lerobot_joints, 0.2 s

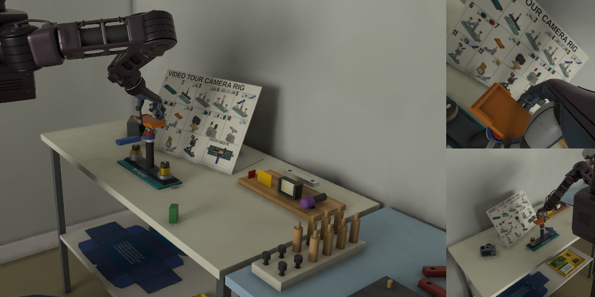R joints 102 31 -124 125 42 -68 109, 460 -60 180, 0 -1 -100, 100 2 0, 48, tips 13 10 105, 20 71 106, 5 71 105, -8 36 47, -18 35 43. Torso joints 675. Base. Camera -303 -1368 636, 59 73 -34, 78 -62 3
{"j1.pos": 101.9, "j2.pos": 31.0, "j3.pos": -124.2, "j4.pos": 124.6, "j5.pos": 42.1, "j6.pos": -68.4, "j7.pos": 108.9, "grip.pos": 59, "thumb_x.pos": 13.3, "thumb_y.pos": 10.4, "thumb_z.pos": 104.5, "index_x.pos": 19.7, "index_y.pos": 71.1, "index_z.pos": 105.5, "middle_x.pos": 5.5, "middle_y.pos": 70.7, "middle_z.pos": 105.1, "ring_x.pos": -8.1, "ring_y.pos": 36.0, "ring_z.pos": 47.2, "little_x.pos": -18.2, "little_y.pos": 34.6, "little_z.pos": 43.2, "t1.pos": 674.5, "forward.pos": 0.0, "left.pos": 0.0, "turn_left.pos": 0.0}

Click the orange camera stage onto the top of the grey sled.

{"j1.pos": 102.0, "j2.pos": 31.0, "j3.pos": -124.2, "j4.pos": 124.6, "j5.pos": 42.1, "j6.pos": -68.4, "j7.pos": 108.9, "grip.pos": 41, "thumb_x.pos": 14.1, "thumb_y.pos": 31.2, "thumb_z.pos": 100.6, "index_x.pos": 18.8, "index_y.pos": 60.8, "index_z.pos": 104.6, "middle_x.pos": 5.5, "middle_y.pos": 59.6, "middle_z.pos": 103.1, "ring_x.pos": -8.2, "ring_y.pos": 35.7, "ring_z.pos": 47.1, "little_x.pos": -17.9, "little_y.pos": 34.7, "little_z.pos": 43.1, "t1.pos": 674.6, "forward.pos": 0.2, "left.pos": 0.2, "turn_left.pos": 0.0}
